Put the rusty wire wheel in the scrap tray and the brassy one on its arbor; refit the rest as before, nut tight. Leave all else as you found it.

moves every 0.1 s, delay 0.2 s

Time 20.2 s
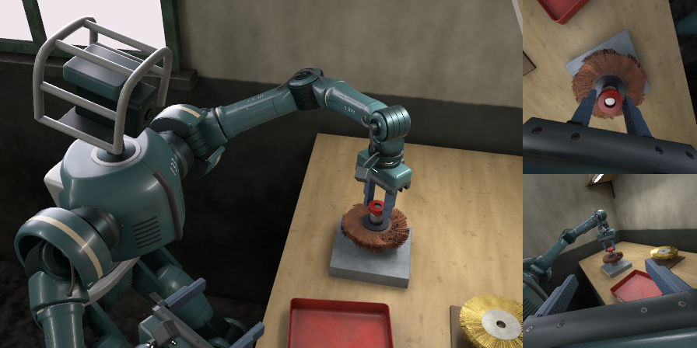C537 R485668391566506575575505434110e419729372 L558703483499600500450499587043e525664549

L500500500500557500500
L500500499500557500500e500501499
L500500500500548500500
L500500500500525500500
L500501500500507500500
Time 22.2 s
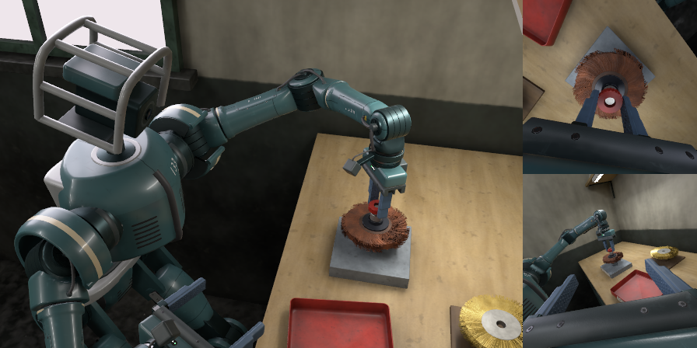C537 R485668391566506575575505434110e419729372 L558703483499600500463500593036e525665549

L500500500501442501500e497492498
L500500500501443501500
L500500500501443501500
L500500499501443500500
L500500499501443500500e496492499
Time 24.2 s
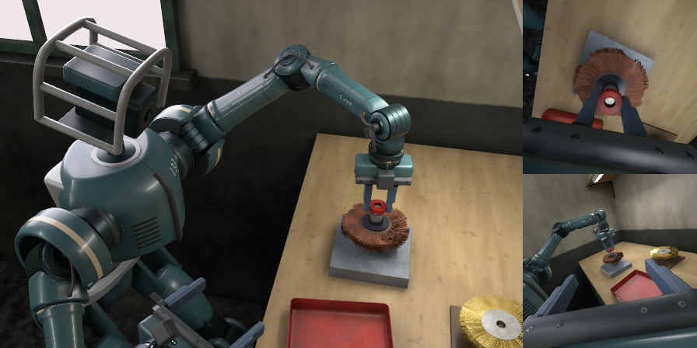C537 R485668391566506575575505434110e419729372 L558702483499600500600501504035e517649546

hold
L500500500500500500500
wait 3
L500500500500500500510
L500500500500500500508
hold
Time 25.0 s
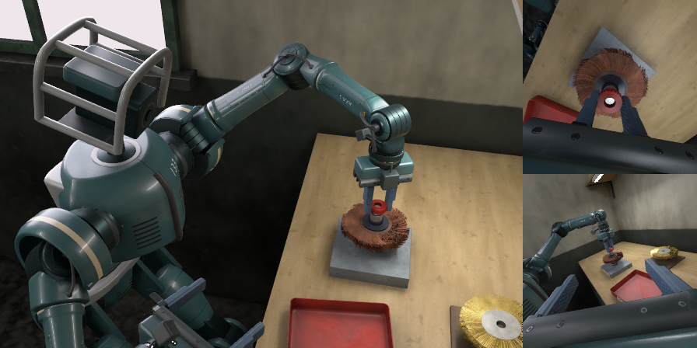C537 R485668391566506575575505434110e419729372 L558702483499600500598501518035e517648546

hold
L500500500500501500500
L500500500500516501500
L500500500500539501500
L500500500499553500500
L500500500499556500500
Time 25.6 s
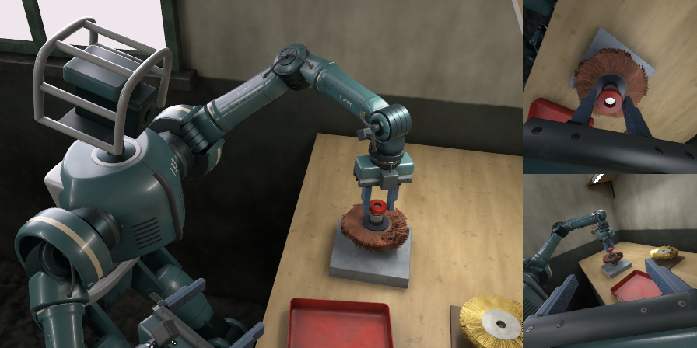C537 R485668391566506575575505434110e419729372 L558702483499600500600501508043e517649546

L500500500500557499500
L500500500500557499500e503506502
L500500500499557500500
L500500500499557500500
L501500500500557500500
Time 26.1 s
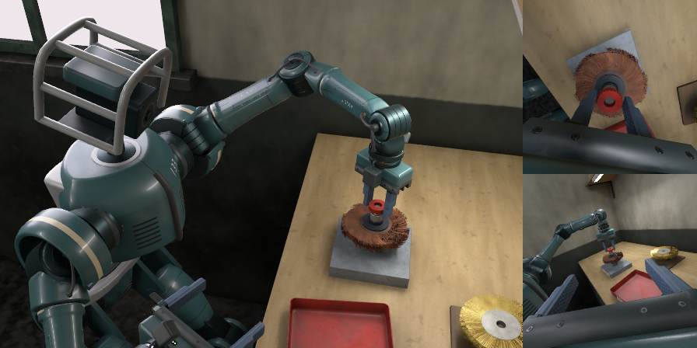C537 R485668391566506575575505434110e419729372 L558702483499600501556501417043e520654547

L500500500500557500500e503505500
L500500500499557500500
L500500500499557500500
L500500500500557500500
L500500500500557499500
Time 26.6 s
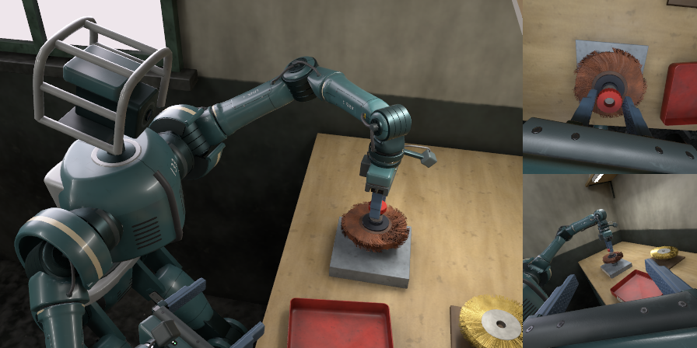C537 R485668391566506575575505434110e419729372 L558702483499600501452500412043e522658548

L500500500499557500500e501504502
L500500500499557500500
L500500500499557500500
L500500500500558500500
L500500500500557500500
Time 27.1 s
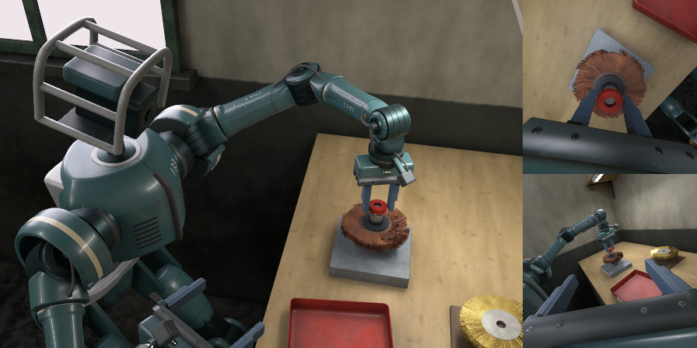C537 R485668391566506575575505434110e419730372 L558702483500600500400500502043e523661549

L500500500500557500500e501504500
L500500500499557500500
L500500500499557500500
L500501500500557500500
L500500500500557500500
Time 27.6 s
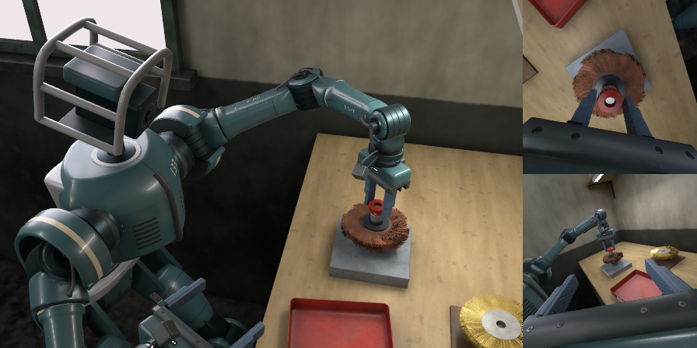C537 R485668391566506575575505434110e419730372 L558702483499600500456500590043e525664549

L500500500499557500500e501502500
L500500500499557500500
L500500500500542499500
L500500500500519499500
hold
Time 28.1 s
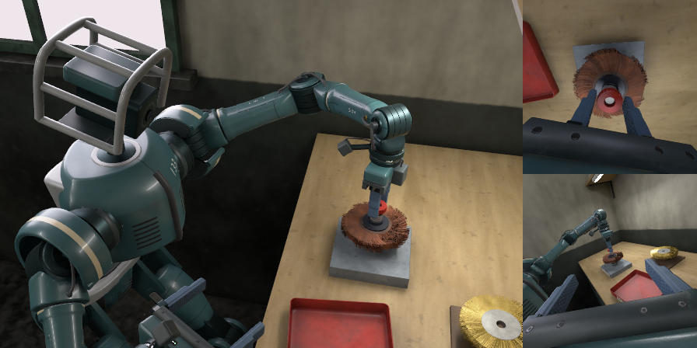C537 R485668391566506575575505434110e419729372 L558702483498600500560501580043e526667548

L500500500
L500500500500499500460
L500500500500500500460
L500500500500500500460
hold
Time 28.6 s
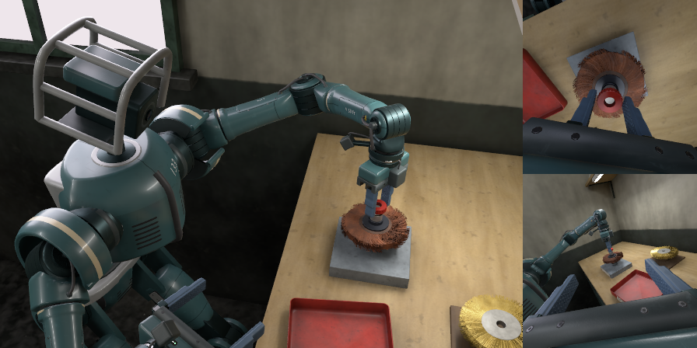C537 R485668391566506575575505434110e419729372 L558702483499600500572501569040e526668548

hold
L500500500500485501500
L500500500501461501500
L500500499501447501500
L500500499500443500500e497493502
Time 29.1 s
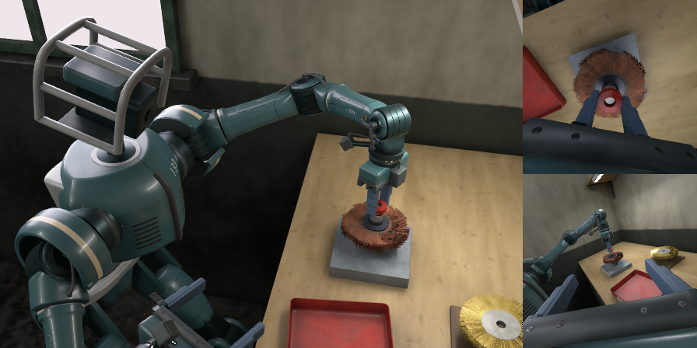C537 R485668391566506575575505434110e419729372 L558702483499600500566501576036e526667548

L500500499500443500500
L500500499500443500500
L500500498501443501500
L500500498501443501500
L500500498500443500500e497492500
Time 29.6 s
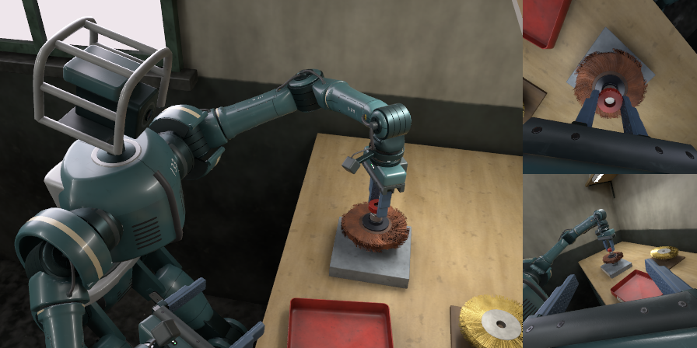C537 R485668391566506575575505434110e419729372 L558702483499600500466500594036e525665549

L501500498500443500500
L501500498500443500500
L501500498500443500500
L501500498500443500500
L501500498500443501500e497491498
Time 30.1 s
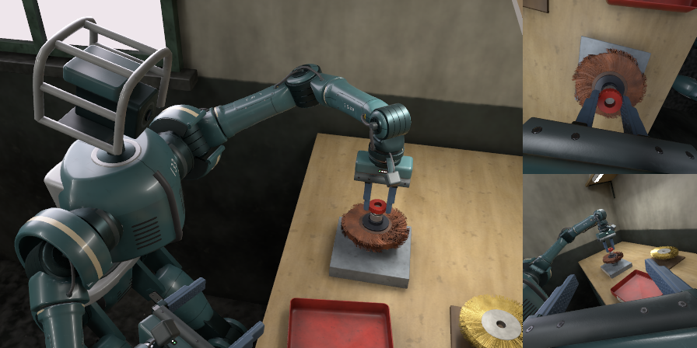C537 R485668391566506575575505434110e419730372 L558702483499600500401499513035e524662549

L501500498500443501500
L502500498500442500500
L502500498500442500500
L502500498500443500500
L502500499500443501500e495490497
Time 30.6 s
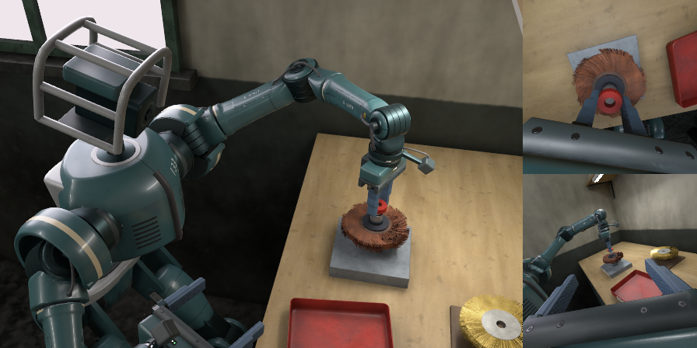C537 R485668391566506575575505434110e419729372 L558702483500600500443500418035e522658548

L501500499501443501500
L501500499501443500500
L501500499501443500500
L501501499501443500500
L501501499501443501500
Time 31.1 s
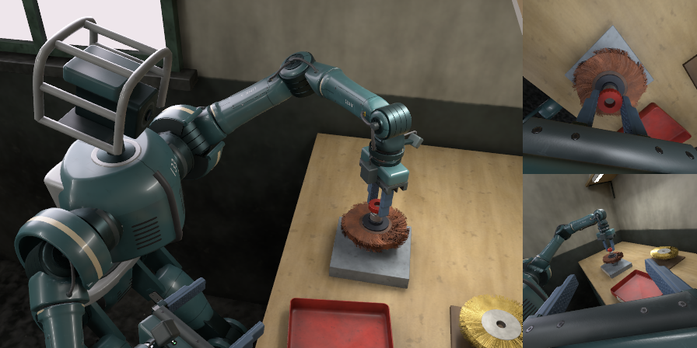C537 R485668391566506575575505434110e419729372 L558702483499600500547500412035e520654548

L501501499501443501500
L500501499501443501500e494489494
L500501499501458501500
L501501499501481501500
hold
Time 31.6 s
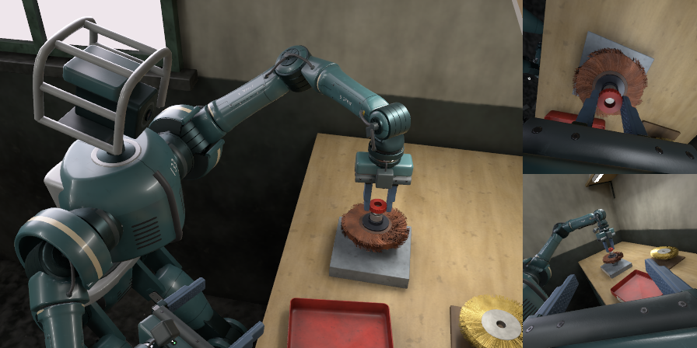C537 R485668391566506575575505434110e419729372 L558702484500600500600500501035e517649547

hold
L500500500500500500500
hold
hold
hold
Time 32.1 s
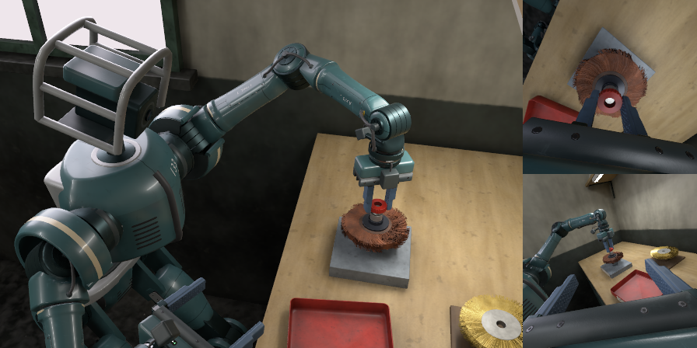C537 R485668391566506575575505434110e419729372 L558702484500600501598500518035e517648546

L500500500500500500510
L500500500500500500508
hold
hold
L500500500500503500500
L501501499499522501500
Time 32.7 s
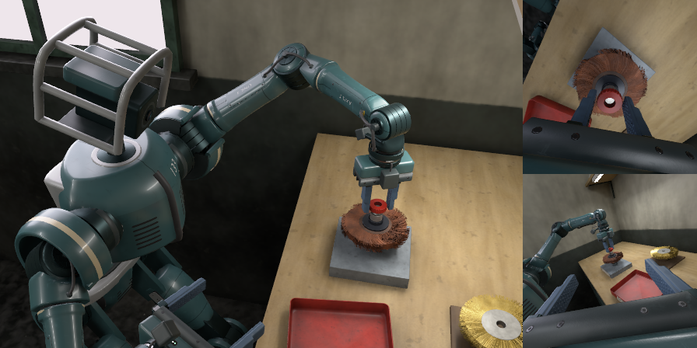C537 R485668391566506575575505434110e419729372 L558702484499600501598500518043e517648546

L501501499499544501500
L501500500500555500500
L500500500500556500500
L500500500500556500500
L500500500499557500500e503505501
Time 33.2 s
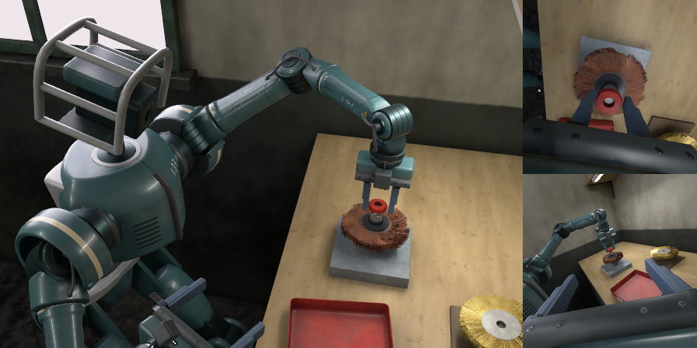C537 R485668391566506575575505434110e419729372 L559702483499600501593501463043e519651546

L500500500499557500500
L500500500499557500500
L501500500500557500500
L500500500500556500500
L500500500500556500500
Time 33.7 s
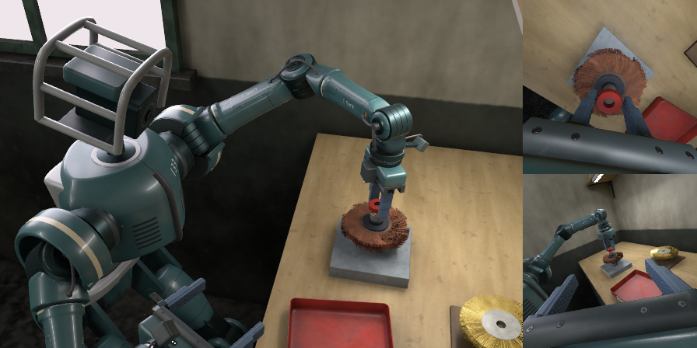C537 R485668391566506575575505434110e419729372 L558702483499600501511501401043e521656547

L500500500500557500500e502504501
L500500500499557500500
L500500500499554500500
L500500500500534500500
L500500500500512500500
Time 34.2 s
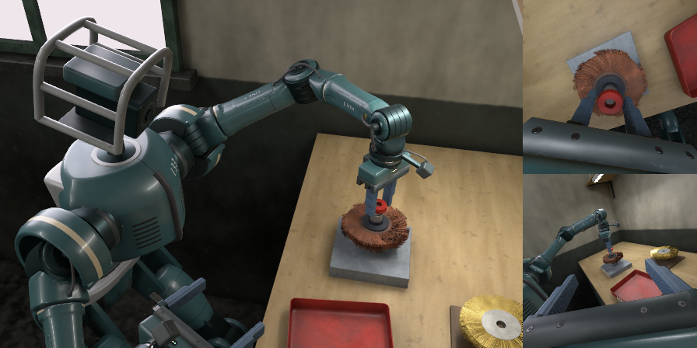C537 R485668391566506575575505434110e419729372 L558702483500600501417501444043e523659548

hold
hold
L500500500500500500460
L500500500500500500460
L500500500500500500461
